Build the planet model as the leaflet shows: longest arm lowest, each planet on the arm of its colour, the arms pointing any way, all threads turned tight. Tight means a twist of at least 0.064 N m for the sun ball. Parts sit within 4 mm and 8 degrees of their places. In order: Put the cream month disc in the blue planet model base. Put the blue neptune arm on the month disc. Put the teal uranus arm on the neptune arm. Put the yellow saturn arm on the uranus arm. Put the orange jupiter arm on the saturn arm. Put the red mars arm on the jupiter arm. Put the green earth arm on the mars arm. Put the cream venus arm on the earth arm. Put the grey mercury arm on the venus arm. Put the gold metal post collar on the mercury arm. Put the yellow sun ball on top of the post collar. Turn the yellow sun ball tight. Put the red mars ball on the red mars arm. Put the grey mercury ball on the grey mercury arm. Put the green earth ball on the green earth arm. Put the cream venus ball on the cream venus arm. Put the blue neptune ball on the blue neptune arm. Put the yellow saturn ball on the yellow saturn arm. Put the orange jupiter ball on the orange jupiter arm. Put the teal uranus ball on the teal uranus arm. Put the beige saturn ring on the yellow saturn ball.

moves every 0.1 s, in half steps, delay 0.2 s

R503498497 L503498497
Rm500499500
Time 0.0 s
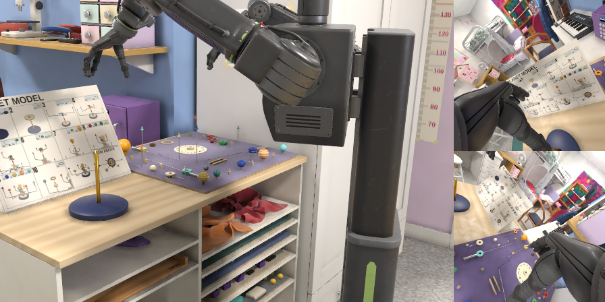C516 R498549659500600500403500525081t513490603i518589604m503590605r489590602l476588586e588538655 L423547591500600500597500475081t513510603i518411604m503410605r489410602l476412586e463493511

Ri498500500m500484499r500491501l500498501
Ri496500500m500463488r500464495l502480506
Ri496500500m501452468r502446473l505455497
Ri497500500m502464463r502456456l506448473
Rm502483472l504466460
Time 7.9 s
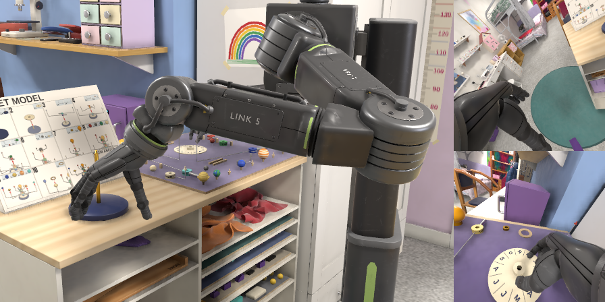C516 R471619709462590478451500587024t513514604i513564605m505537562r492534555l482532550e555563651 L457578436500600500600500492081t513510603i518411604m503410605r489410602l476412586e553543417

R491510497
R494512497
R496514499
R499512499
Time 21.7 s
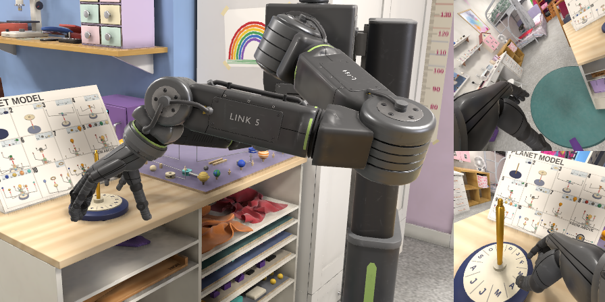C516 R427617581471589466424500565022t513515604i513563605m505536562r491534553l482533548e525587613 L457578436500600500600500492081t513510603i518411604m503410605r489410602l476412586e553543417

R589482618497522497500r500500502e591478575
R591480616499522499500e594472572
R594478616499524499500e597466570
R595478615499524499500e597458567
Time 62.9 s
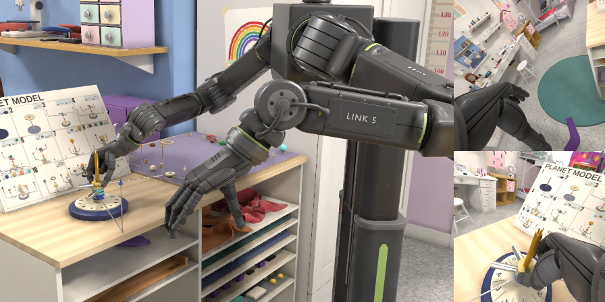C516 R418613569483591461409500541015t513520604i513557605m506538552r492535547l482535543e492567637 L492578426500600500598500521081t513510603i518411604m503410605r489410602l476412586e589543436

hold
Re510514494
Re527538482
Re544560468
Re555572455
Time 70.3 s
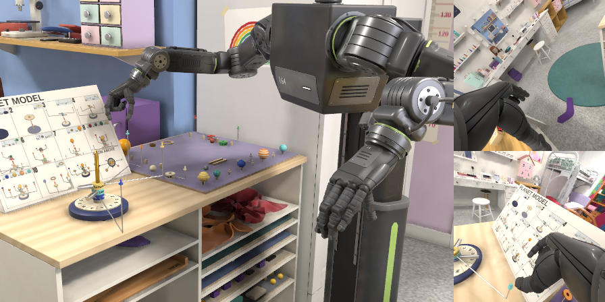C516 R422583628500592461400502505026t512513604i512566605m506536562r492534555l482533550e513548678 L544578431500600500585500552081t513510603i518411604m503410605r489410602l476412586e632543472

R513546634513486502500
R495562625510488500500
R467578608510488500500
R448590591510492500500
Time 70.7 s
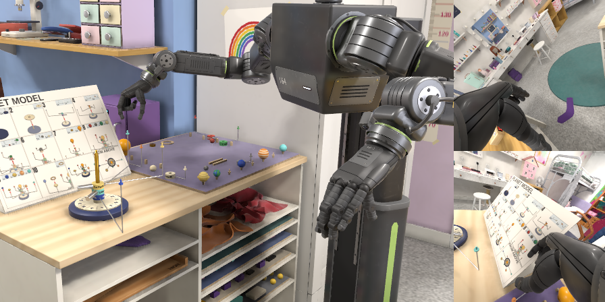C516 R427588650501594466400500498026t512513604i512566605m506536562r492534555l482533550e523552678 L544578431500600500585500552081t513510603i518411604m503410605r489410602l476412586e632543472

R430596574510494500500
R424598561508496501500
R426590548506496501500
R434578537506498501500
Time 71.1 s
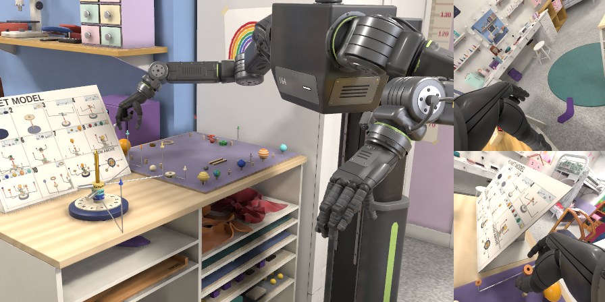C516 R418603668503596471400500492026t512513604i512566605m506536562r492534555l482533550e511553675 L544578431500600500585500552081t513510603i518411604m503410605r489410602l476412586e632543472

R449558522506498501500
R465540511
R480520502
R489510498
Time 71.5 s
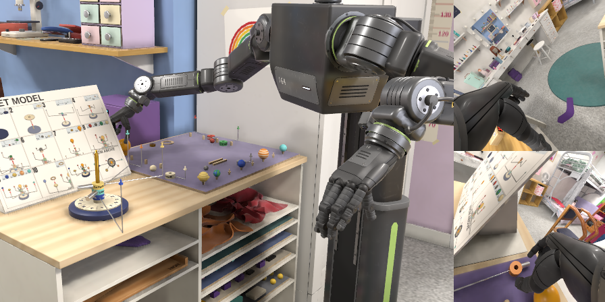C516 R409614674503596473400501491026t512513604i512566605m506536562r492534555l482533550e499557668 L544578431500600500585500552081t513510603i518411604m503410605r489410602l476412586e632543472

hold
hold
hold
hold
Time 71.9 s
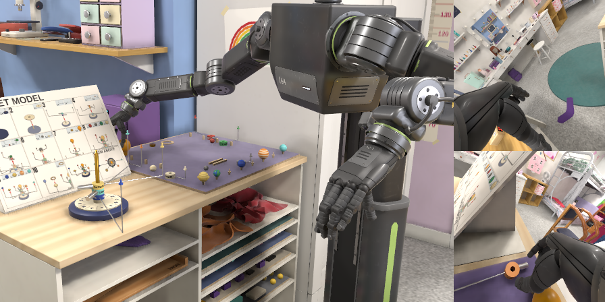C516 R406617675503596474400500490026t512513604i512566605m506536562r492534555l482533550e495558665 L544578431500600500585500552081t513510603i518411604m503410605r489410602l476412586e632543472

hold
hold
R504498497
R503498495
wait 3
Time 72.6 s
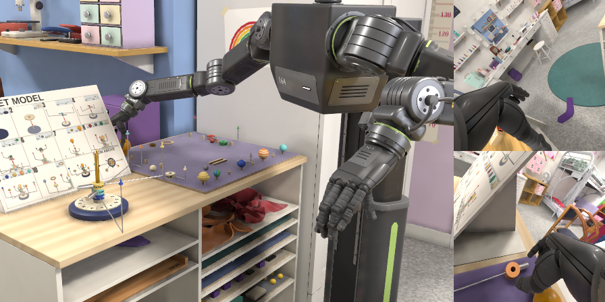C516 R406617674503597474400501490026t512513604i512566605m506536562r492534555l482533550e495558665 L544578431500600500585500552081t513510603i518411604m503410605r489410602l476412586e632543472

R501510496
R502522491
R503536485
R505542481t500503500i500497500
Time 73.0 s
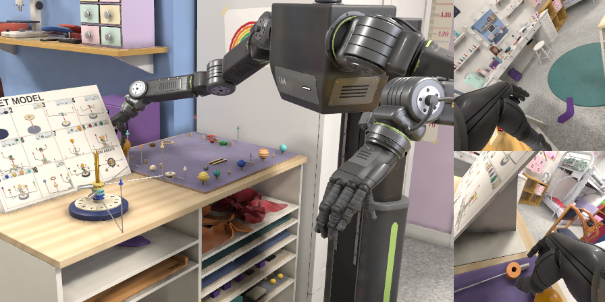C516 R406618674503597474400501490026t512513604i512566605m506536562r492534555l482533550e495558665 L544578431500600500585500552081t513510603i518411604m503410605r489410602l476412586e632543472

R503540485t500505500i500495500
R502532489i500495500
Rt500505500i500495500
Rt500504500i500495500
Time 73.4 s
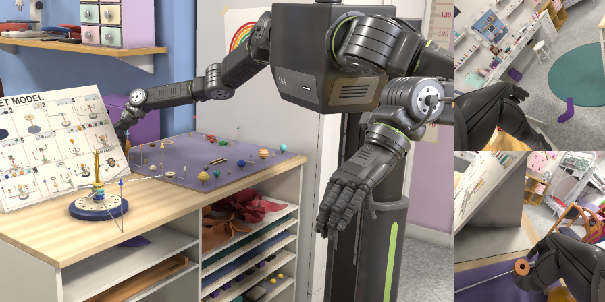C516 R407624671503597474400501490022t512515604i512563605m506536562r492534555l482533550e494561662 L544578431500600500585500552081t513510603i518411604m503410605r489410602l476412586e632543472

R502502498t500504500i500495500
Rt500504500i500495500
Rt500502499i500497499
Rt501509498i501492498m500500499r500500499l500500499
Rt501515496i502486496m500500497r500500497l500500498
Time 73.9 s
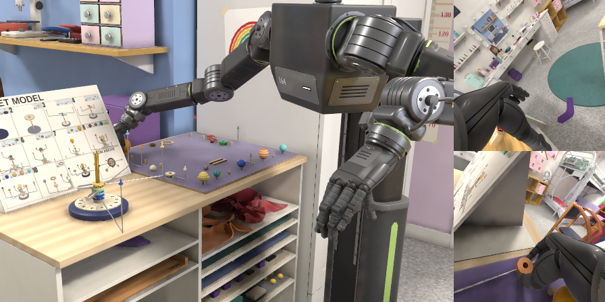C516 R407626671503597474400501490015t512520604i512558605m506536562r492534555l482533550e493562661 L544578431500600500585500552081t513510603i518411604m503410605r489410602l476412586e632543472

Rt502516496i503485496l501500498
Rt502516496i503484496m500500497l501500498
Rt502516496m500500497r500500498l501500498
R502492500r500500498l500500498
R504480499i501484495m500500497r500500498l500500498
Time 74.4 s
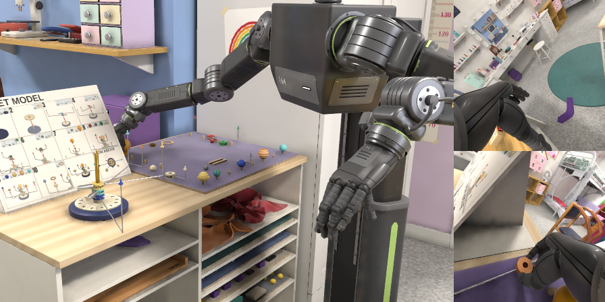C516 R407626671503597474400501490014t512521604i514557605m506536559r492534553l483533548e494562661 L544578431500600500585500552081t513510603i518411604m503410605r489410602l476412586e632543472

R520464496
R543450488498498500500m500500497r499500498l500500498
R573444474498496500500
R598442459
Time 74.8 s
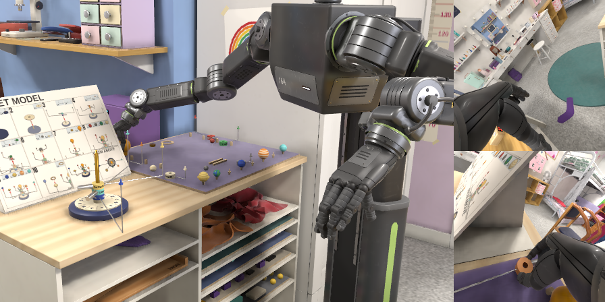C516 R408623671503597474400501490014t513520604i513557605m506536556r492533550l483533546e496561663 L544578431500600500585500552081t513510603i518411604m503410605r489410602l476412586e632543472

R614444446498494500500m500501499r500501498l500501499
R622446435498494500500
R622448424498494500500
R617446417500496502500
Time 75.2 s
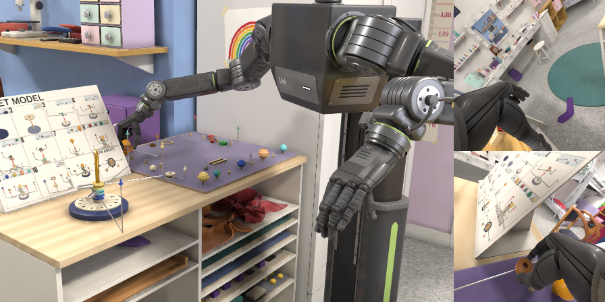C516 R423614664503597475401500489014t513520604i512557605m506537554r492534548l482533544e514556674 L544578431500600500585500552081t513510603i518411604m503410605r489410602l476412586e632543472

R607444409e610500502
R596442401501498504500e595518486
R578438392e570524481
R556432384498502502500
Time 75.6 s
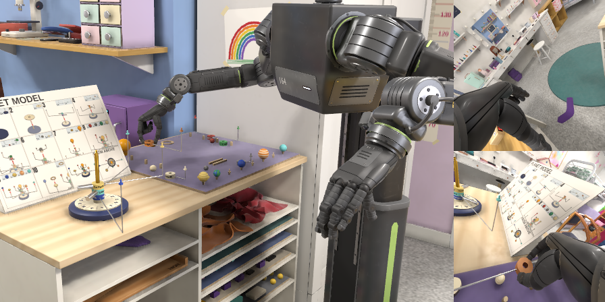C516 R441606651502597475401498487014t513520604i512557605m506537553r492534548l482534544e533553678 L544578431500600500585500552081t513510603i518411604m503410605r489410602l476412586e632543472

R528428379496504501500
R503426375494504499500
R479430374491504498500
R458438374
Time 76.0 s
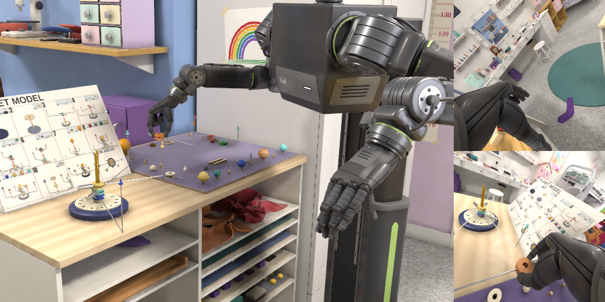C516 R449595632500597475401497488014t513520604i512557605m506537553r492534548l482534544e542557675 L544578431500600500585500552081t513510603i518411604m503410605r489410602l476412586e632543472

R442450372493500497500
R432462374
R426474375498496498500
R421484382500494500500
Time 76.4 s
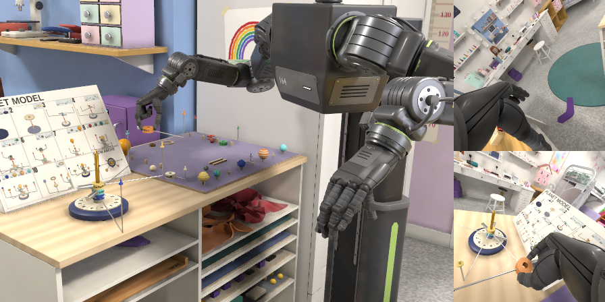C516 R443586611502596472401498489014t513520604i512557605m506537553r492534548l482534544e525557675 L544578431500600500585500552081t513510603i518411604m503410605r489410602l476412586e632543472

R418494385502494500500
R418500385502492500500e381544398
R424504388502492500500e394532400
R432506399502492502500e412520409
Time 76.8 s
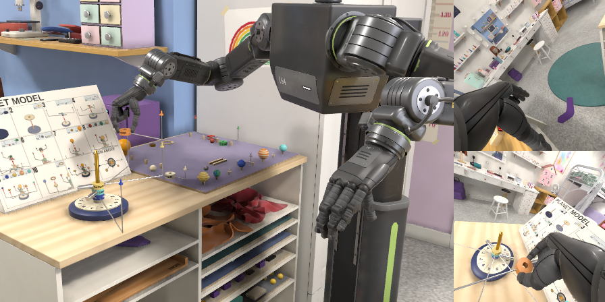C516 R430584592503596472401500487014t513520604i512557605m506537553r492534548l482534544e499556669 L544578431500600500585500552081t513510603i518411604m503410605r489410602l476412586e632543472

R446508418502494502500e435514425
R463506442502494502500e457508443
R477504464e473502464
hold
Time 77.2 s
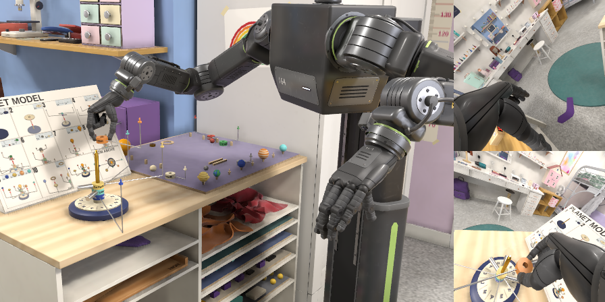C516 R419585576505597474402501483014t513520604i512557605m506537553r492534548l482534544e484560653 L544578430500600500585500552081t513510603i518411604m503410605r489410602l476412586e632543472

hold
hold
hold
Rt500516496m500501499r500501499l500501499
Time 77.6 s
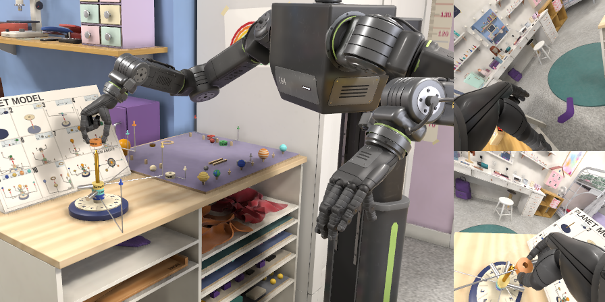C516 R417586573505597475402500481014t513520604i512557605m506537553r492534548l482534544e480561649 L544578431500600500585500552081t513510603i518411604m503410605r489410602l476412586e633543472

hold
hold
R503498504
R501500506
hold
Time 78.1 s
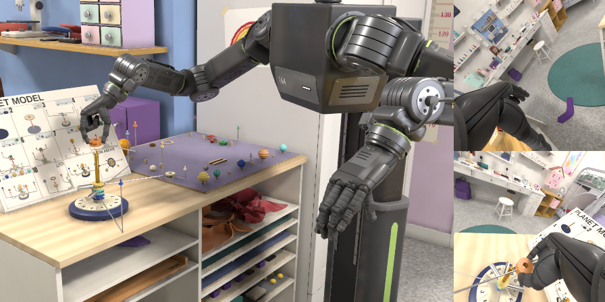C516 R417586573505597475402500481015t512520604i512557605m506538552r492535547l482535543e480561649 L544578431500600500585500552081t513510603i518411604m503410605r489410602l476412586e632542472

hold
R502498502
hold
hold
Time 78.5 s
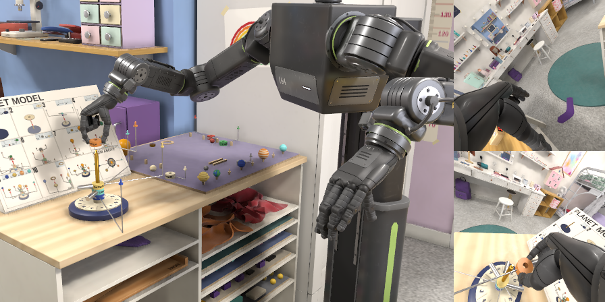C516 R417586573505597475402500481015t512520604i512557605m506538552r492535547l482535543e481561649 L544578431500600500585500552081t513510603i518411604m503410605r489410602l476412586e632542472

R504500491498500500500
R507500482496500501500
R508502476496500499500
R508502476
R507502482
R504506491498500500500
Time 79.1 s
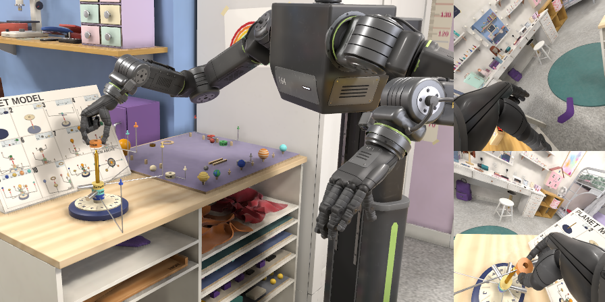C516 R417586571505596473402500481015t512520604i512557605m506538552r492535547l482535543e480562648 L544578431500600500585500552081t513510603i518411604m503410605r489410602l476412586e632542472

R504512497
R502518502
R502524502
R502530502t503516496r500501500
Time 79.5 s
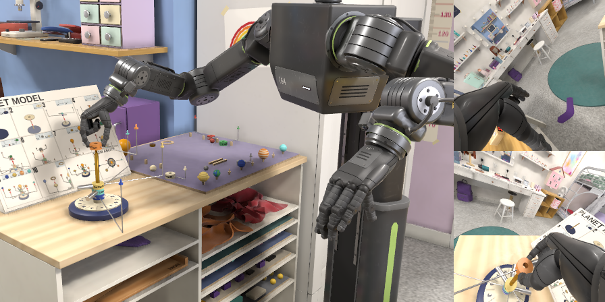C516 R418587568505596473402500481015t512520604i512557605m506538552r492535547l482535543e480563646 L544578431500600500585500552081t513510603i518411604m503410605r489410602l476412586e632543472

R502536502
R502540502
R501542504492500499500
R501542504485500497500
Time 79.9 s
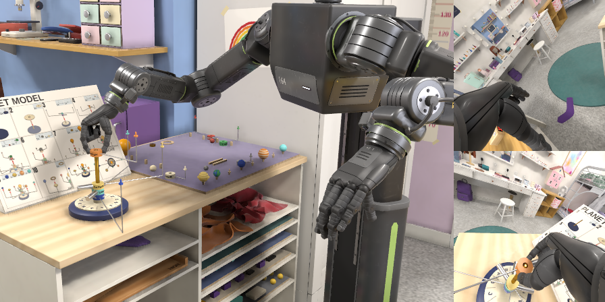C516 R418592568505596473402500481015t513520604i512556605m506538552r492536547l482535543e481564646 L544578431500600500585500552081t513510603i518411604m503410605r489410602l476412586e632542472

R501544506475500495500
R501544506470500493500
R501548506473500497500
R501548504
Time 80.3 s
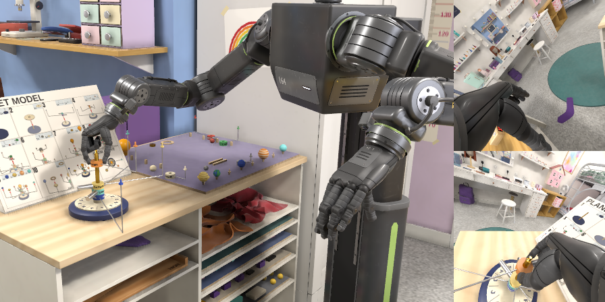C516 R418599569507594466402500481015t513520604i512556605m506538552r492536547l482535543e485567647 L544578431500600500585500552081t513510603i518411604m503410605r489410602l476412586e632542472

R502542502492502499500
R502534502
Rt501517496
R502510502
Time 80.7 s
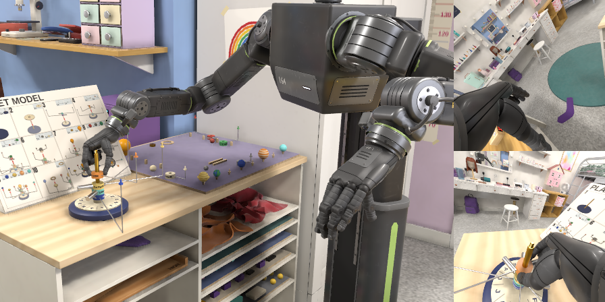C516 R418607569508589455402500481015t513520604i512556605m506538552r492536547l482535543e488569649 L544578431500600500585500552081t513510603i518411604m503410605r489410602l476412586e632542472

hold
hold
hold
Rt500512497i502488497
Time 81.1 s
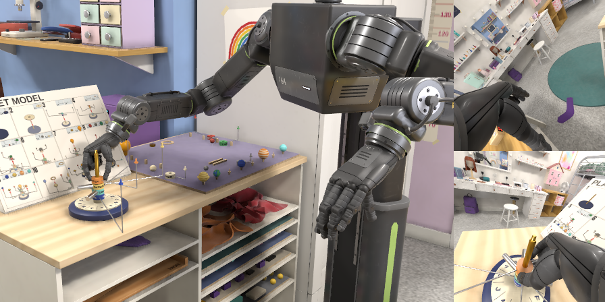C516 R418609569508589455402500482015t513520605i512557605m506538552r492536547l482535543e489570648 L544578431500600500585500552081t513510603i518411604m503410605r489410602l476412586e632542472

Rt500504499i501496499
Rt500499500i500501500
Ri500501500
Rt501498500i500502500
Rt500498500i500502500
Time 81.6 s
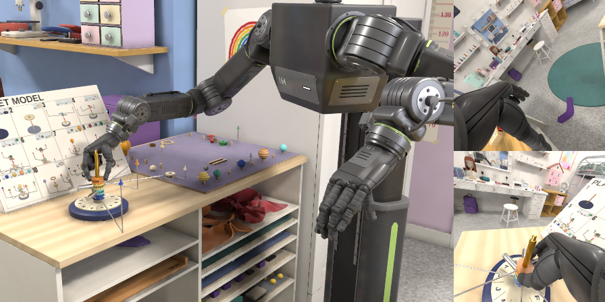C516 R418609569508589455402500482016t512519605i512558605m506538552r492536547l482535543e489570648 L544578431500600500585500552081t513510603i518411604m503410605r489410602l476412586e632542472

Rt500497500i500503500
Rt500498500i500502500m500499502r500500501l500500501
R500496502i500502500m500499505r500499503l500499503
R501486504t500496500i500504500
R499472508500506500500t500497500m500500505r500498505l501499505
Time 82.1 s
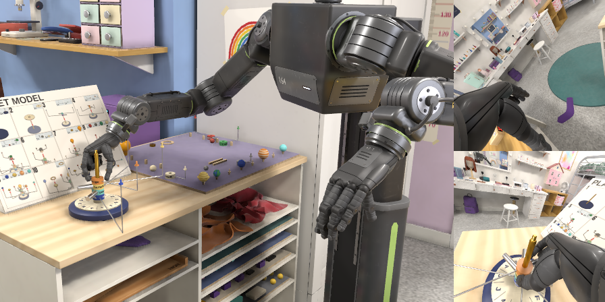C516 R418609569508589455402500482021t512516605i512561605m506538553r492536547l482535543e489570648 L544578431500600500585500552081t513510603i518411604m503410605r489410602l476412586e632542472

R499454527498514502500m500500505r500500504l500500503
R497438549498524502500r500500503
R498426576498532502500m499499503r500500503l500500501
R499422596500536502500t500499500i500501500l501499502e521452567
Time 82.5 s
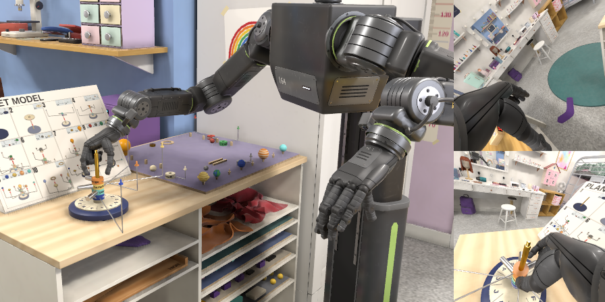C516 R418604571506589455401500486025t512513605i512565605m506537560r492534553l482534548e489569649 L544578430500600500585500552081t513510603i518411604m503410605r489410602l476412586e632542472

R502420608502538500500
R500420612502536500500i500501500
R500422612502536498500
R498424608500534498500
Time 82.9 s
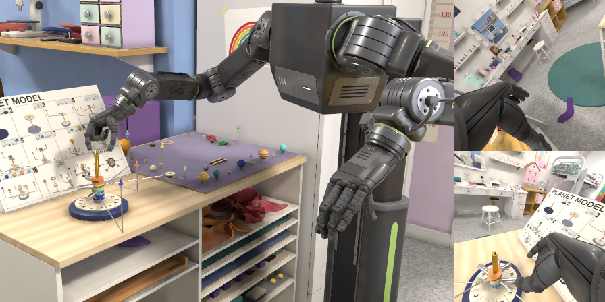C516 R417590588495589455400499509026t512513605i512566605m505536562r492534555l482533550e494560662 L544578431500600500585500552081t513510603i518411604m503410605r489410602l476412586e632543472

R498432598500530498500
R499444584500524498500
R499458561502516498500
R500472543502510500500
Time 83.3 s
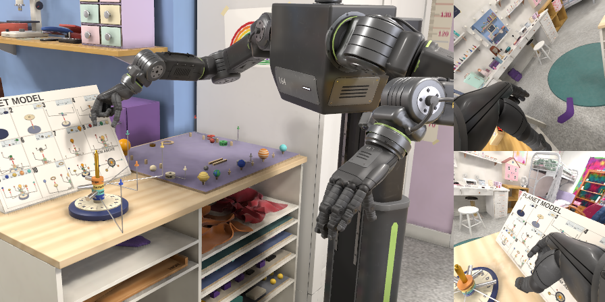C516 R416580603488589455403500525026t512513605i512566605m505536562r492534555l482533550e497551670 L544578431500600500585500552081t513510603i518411604m503410605r489410602l476412586e632543472

R500484522502506500500
R500492510
R501496504
hold
